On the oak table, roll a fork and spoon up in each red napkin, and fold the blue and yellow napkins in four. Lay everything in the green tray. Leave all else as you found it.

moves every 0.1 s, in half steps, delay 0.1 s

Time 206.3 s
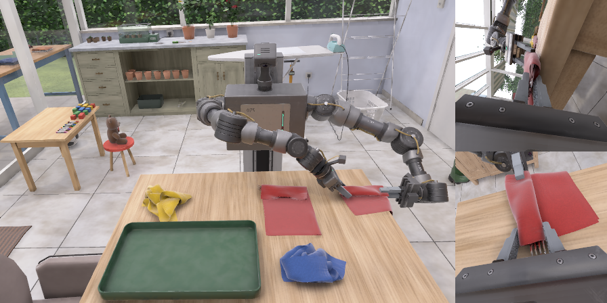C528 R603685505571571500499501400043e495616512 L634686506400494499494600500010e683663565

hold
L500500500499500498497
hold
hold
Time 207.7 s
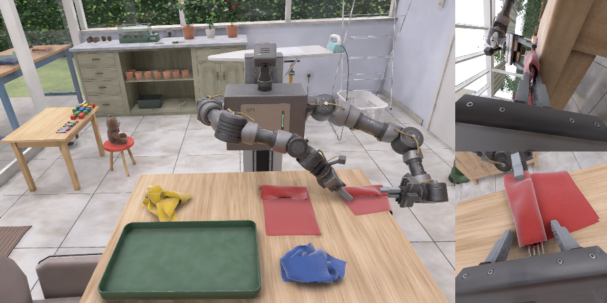C528 R603685505571571499499501400072e495616512 L634686506400495499495600499009e683663565

R486478501
R476468499
R470466499
R463466497500500503500
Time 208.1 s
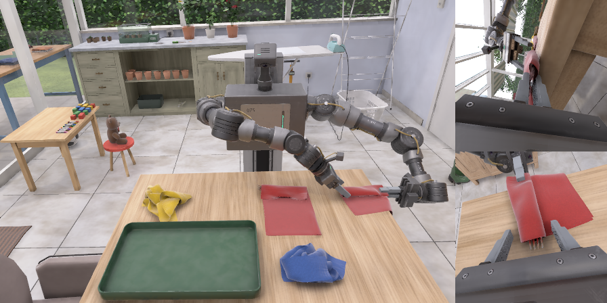C528 R600681505571571499499500400072e492613512 L634686506400495499495600499009e683663565

R461466496
R455470490499500506500
R453474484501500504500
R456480482501500504500e467472504
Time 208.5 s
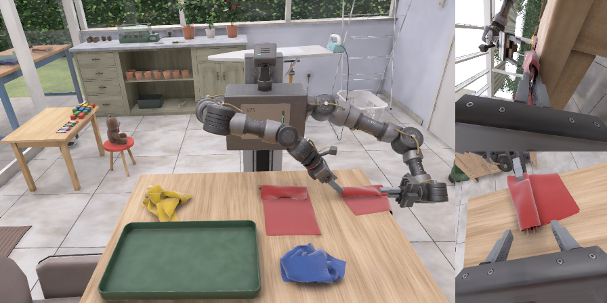C528 R592674504569572499498500400072e485608512 L634686506400495499495600499009e683663565

R459484482501500504500e471478503
R469490484e478484502
R477494488500500503500
R485498491
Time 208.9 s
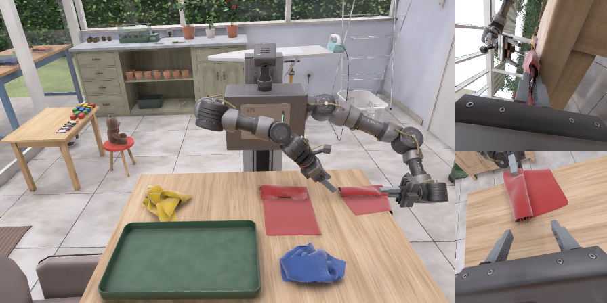C528 R585672500567574499498500400072e479604512 L634686506400495499495600499009e683663565

hold
hold
hold
L502498499510500500500
L502498499518500500500e507486505
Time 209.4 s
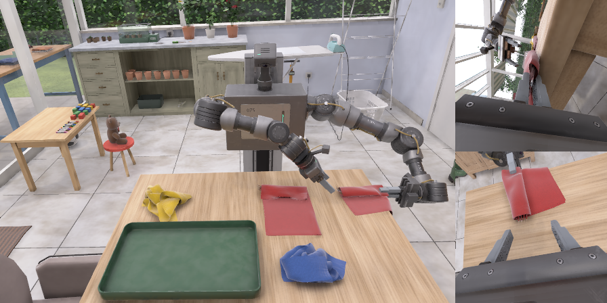C528 R584671499567574499498500400072e478603512 L634686506400495499495600499009e683663565

L502496499528500500500
L502496499534500500500e512472508
L503496497538500499500
L502496499541502500500
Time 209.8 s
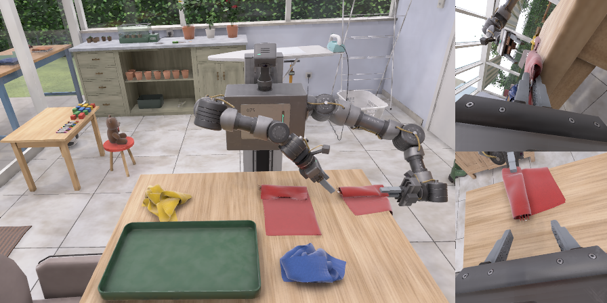C528 R584671499567574499498500400072e478603512 L634685506400494498493598519009e684659566

L502496499541502500500
L502496496540502501500
L502496496540500501500
L502498499540500501500
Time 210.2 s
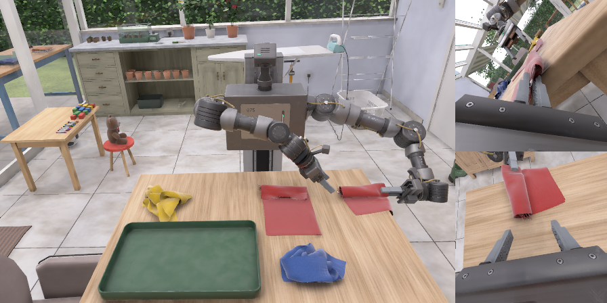C528 R584671499567574499498500400072e478603512 L635684505400493498493589546009e685657568

L502496499541500500500
L502496499541502500500
L503496497540502501500
L502498499540502501500
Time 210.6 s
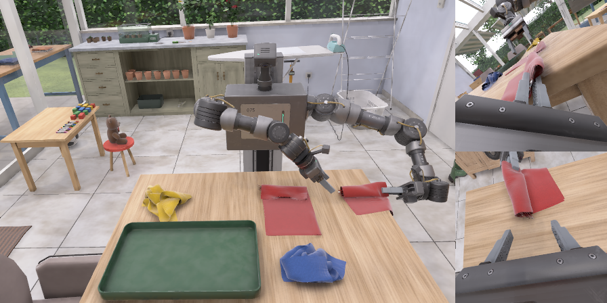C528 R584671499567574499498500400072e478603512 L635684505400493496493573568009e687654569

L500496497540500501500
L500496497541500500500
L503496497541500500500
L503496497540502501500
